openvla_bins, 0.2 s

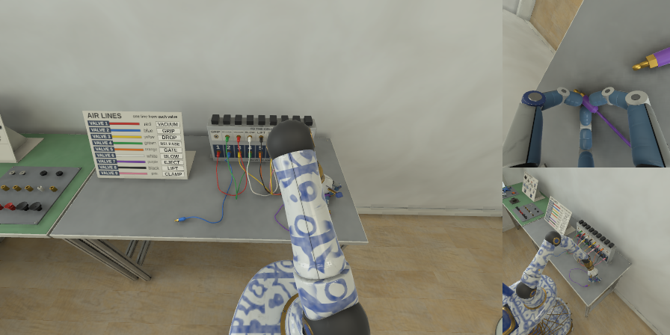R 334 122 884, 54 51 67, -83 44 34, 13, tips 0 -15 131, 12 6 132, -13 7 132. Base. Head 0 48. Camera 1594, 0 -67 -74

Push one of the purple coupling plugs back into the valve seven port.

128 128 128 128 128 128 0 128 128 128 128 128 128 128 128 128 128 128 128 128 128
